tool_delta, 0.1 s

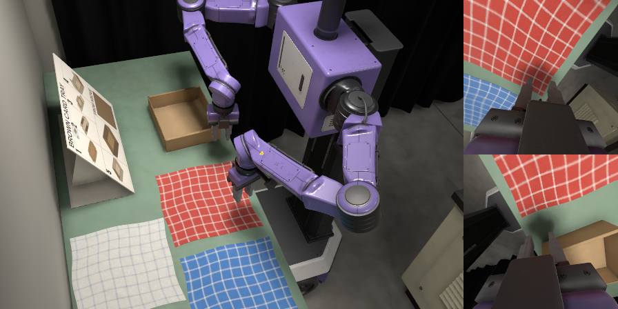R 36 1089 1029, 0 100 0, -99 0 -12, 32. L 105 1103 806, -1 100 0, 81 1 59, 33. Base. Camera 1185, 5 75 66, 100 -7 0

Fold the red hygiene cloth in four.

R524486509500501482500 L471502511499499517500 B500500500
